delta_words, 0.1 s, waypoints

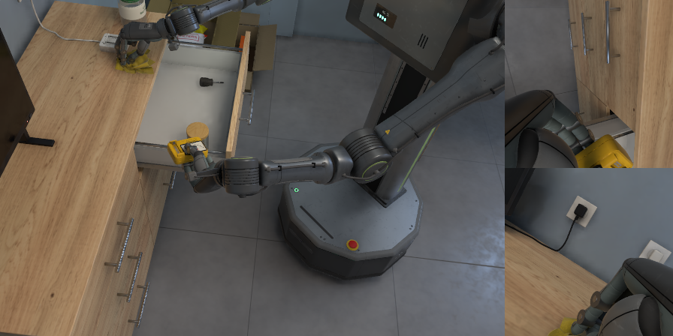R -347 1058 1219, -46 88 -10, -88 -47 1, 0, tips 16 44 149, 29 56 148, 8 59 150, -12 51 67, -26 50 60. L -95 949 746, -47 14 87, 10 -97 21, 20, tips 19 -36 148, 25 -74 149, 5 -74 149, -15 -73 144, -33 -71 129. Camera 1863, 6 80 60, 100 -7 0

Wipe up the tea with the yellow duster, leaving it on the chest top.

R left 49 near 71 cw 1 open 1t508546476i492481490m496478486r500500500l501499501 L near 1 tipnear 1 close 14t499474491i499515495m500507498r500504499l501501500
